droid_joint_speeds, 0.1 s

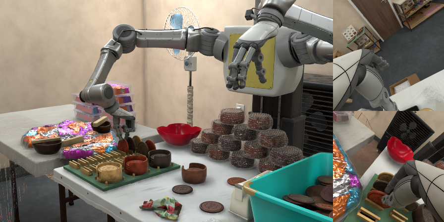R joints 80 64 -117 79 -56 81 20, 493 -377 90, 0 0 -100, -100 8 0, 0, tips 17 39 135, 17 64 136, 7 47 80, -11 43 72. L joints 65 71 -39 105 69 -84 45, 698 363 425, 0 0 -100, -100 0 0, 104, tips 9 10 133, 25 -112 135, 6 -113 135, -11 -113 131. Torso joints 731. Base. Camera 1540 912 560, -70 -69 -21, -70 71 0

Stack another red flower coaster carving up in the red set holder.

[-0.02, 0.00, 0.00, 0.01, -0.01, -0.02, 0.00, 1.00, 0.000, 0.000, 0.000, 0.000, -0.011, -0.001, 0.000, 0.000, 0.000, 0.000, 0.000, 0.000, 0.00, 0.00, 0.00, 0.01, 0.00, 0.00, 0.00, 0.00, 0.000, 0.000, 0.000, 0.000, 0.000, 0.000, 0.000, 0.000, 0.000, 0.000, 0.000, 0.000, 0.000, 0.000, 0.000, 0.00]
